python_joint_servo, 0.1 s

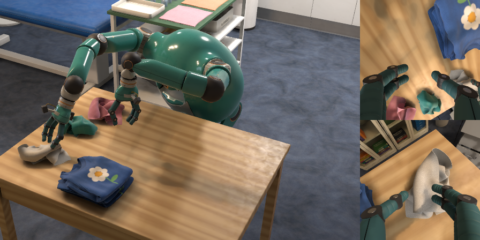R joints 144 26 -115 45 -75 59 -26, 777 -8 855, 54 -2 -84, -22 -97 -11, 44, tips 0 -31 145, 12 30 147, -12 30 147. L joints 136 69 -74 97 -79 96 47, 564 164 935, 19 -3 -98, 96 -22 19, 44, tips 0 31 146, 12 -31 147, -12 -30 146. Torso joints 277. Base. Camera 1564 1399 1978, -61 -57 -55, -70 72 2
right.servo_j([2.510, 0.451, -2.006, 0.781, -1.305, 1.024, -0.457])
right.gripper.move(0.044)
right.move_thumb(0.000, -0.031, 0.145)
right.move_index(0.012, 0.030, 0.147)
right.move_middle(-0.012, 0.030, 0.147)
left.servo_j([2.378, 1.206, -1.291, 1.693, -1.374, 1.672, 0.814])
left.gripper.move(0.044)
left.move_thumb(0.000, 0.031, 0.146)
left.move_index(0.012, -0.031, 0.147)
left.move_middle(-0.012, -0.030, 0.146)
torso.move(0.277)
base.move(0.000, 0.000, 0.000)

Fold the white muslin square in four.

right.servo_j([2.467, 0.418, -1.998, 0.705, -1.304, 1.014, -0.495])
right.move_thumb(0.000, -0.032, 0.145)
left.move_index(0.012, -0.030, 0.147)
left.move_middle(-0.012, -0.030, 0.147)
